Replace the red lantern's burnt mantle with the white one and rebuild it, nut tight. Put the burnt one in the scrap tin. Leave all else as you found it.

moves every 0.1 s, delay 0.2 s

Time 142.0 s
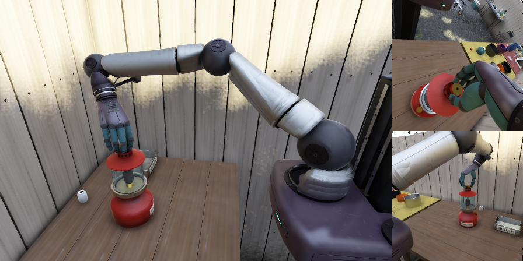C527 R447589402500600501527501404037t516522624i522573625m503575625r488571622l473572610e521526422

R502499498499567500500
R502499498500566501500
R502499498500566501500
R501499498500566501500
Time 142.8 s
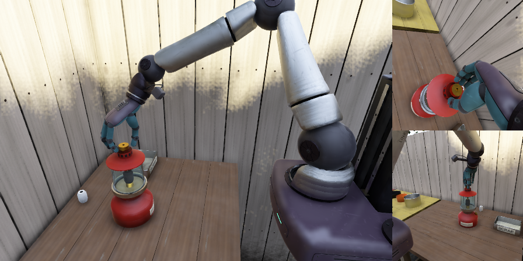C527 R448589401501600500407501462038t515520624i521574625m504574625r488574622l472576610e548494408

R500497500501543501500e490478435
R500497500501540501500e489485440
R500497500501538501500e488491445
R500497499501538501500e486496448
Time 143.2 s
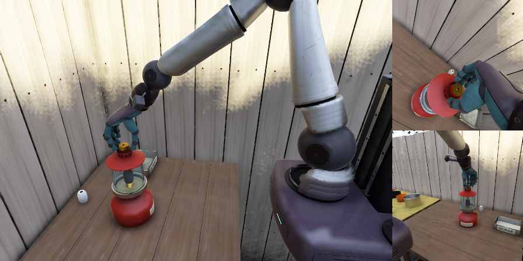C527 R447589401501600499401501516038t515520624i521574625m504574625r488574622l472576610e545486386

R499497500501538501500
R499498501501539500500
R499498501501543500500
R499498501502552500500
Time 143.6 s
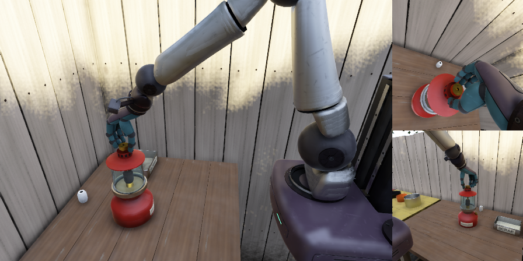C527 R447589400500600499418501558038t515520624i521574625m504574625r488574622l472576610e541485369

R499498502502559500500
R499498502502564500500
R500498502501566499500
R500499501501566499500
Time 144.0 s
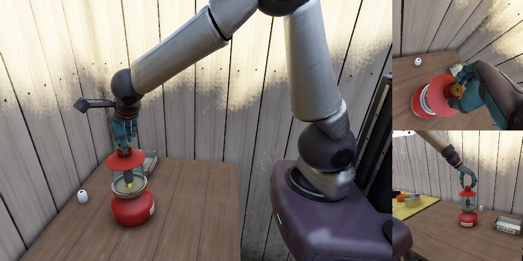C527 R446589401499600499471501596038t515520624i521574625m504574625r488574622l472576610e530491355

R501499501501566499500
R501500501500566499500e451543505
R502500501500566499500
R503500502499566499500
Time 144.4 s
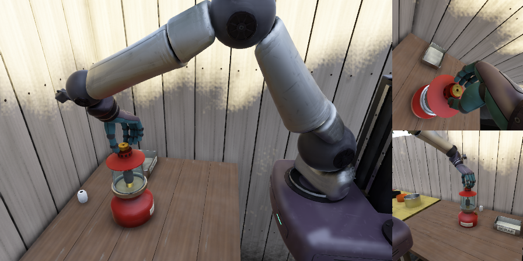C527 R446588401499600501548500588038t515520624i521574625m504574625r488574622l472576610e514503351

R503500502499560499500
R503499501499548499500
R502499501499534499500t500512500i500490500m500489500r500489500l500491499
R502499500499520499500i500489500m500488500r500488500l500490499
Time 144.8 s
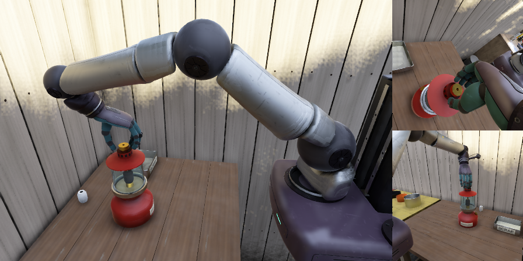C527 R446588402500600501596500529038t515520625i521573625m504573625r488574622l472576610e502516359

R502500500499511500500t499506500i500490500m500494500r500494499l500490500
R501500500499506500500i500499500m500498499r500495499l500494500
R500500500499498500500t501512497i500496499m500495498
R500500499499485500500t503524492i499490497m500492497
